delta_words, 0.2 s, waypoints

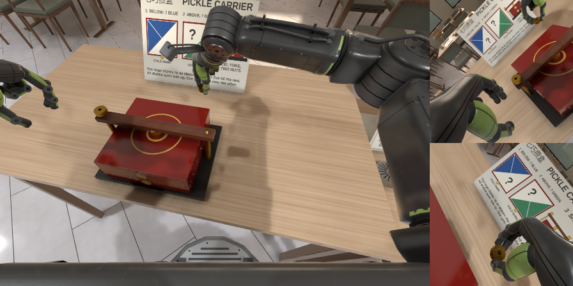R -33 362 457, 1 100 1, -32 0 95, 22, tips 15 29 124, 23 66 125, 6 65 125, -10 42 56, -22 42 51. L -365 282 275, 0 100 -1, -37 0 -93, 41, tips 15 -18 124, 24 -75 125, 7 -75 125, -10 -40 66, -21 -39 59. Base. Head 0 55. Camera 504, 0 82 57, 100 0 0

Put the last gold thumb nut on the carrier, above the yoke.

R right 4 up 29 near 46 tipaway 0 close 15t501513496i499493498m500493497r500501500l501499500 L right 0 open 1t500500500m500499500r500500500l500500500 B500500500
